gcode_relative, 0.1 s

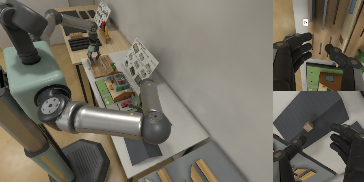R 462 -260 161, 0 0 -100, 75 66 0, 49, tips 0 -34 145, 23 32 146, 0 33 147, -23 33 147. L 483 547 105, -9 1 -100, 99 -13 -9, 27, tips 0 23 145, 23 -21 147, 0 -21 147, -23 -21 147. Base. Camera 102 -643 995, 41 54 -73, 83 -55 7

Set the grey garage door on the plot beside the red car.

T1 G91 G1 X-0.1 Y0.4 Z0.1
T2 G91 G1 X-4.1 Y24.5 Z-6.5
